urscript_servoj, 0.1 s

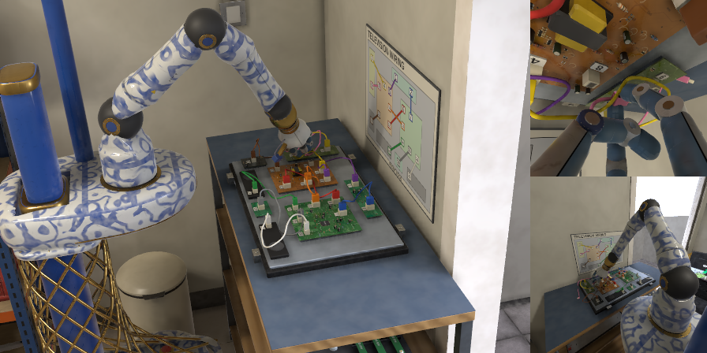R joints 28 41 33 118 60 9 -164, 557 102 70, 37 45 -81, -24 89 38, 19, tips 0 28 103, 12 3 149, -11 2 148. Torso joints 590. Base. Camera 107 -1742 1053, 15 86 -49, 98 -21 -6
servoj([0.4943, 0.7236, 0.5679, 2.0548, 1.0518, 0.1650, -2.8639])
rq_move(222)
set_thumb([0.000, 0.028, 0.103])
set_index([0.012, 0.003, 0.149])
set_middle([-0.011, 0.002, 0.148])
set_torso([0.590])
set_base([0.000, 0.000, 0.0000])

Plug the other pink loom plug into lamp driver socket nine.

servoj([0.4936, 0.7205, 0.5666, 2.0538, 1.0385, 0.1679, -2.8496])
rq_move(248)
set_thumb([0.000, 0.028, 0.102])
set_index([-0.001, -0.002, 0.142])
set_middle([0.001, 0.002, 0.143])
set_base([0.000, 0.000, 0.0003])
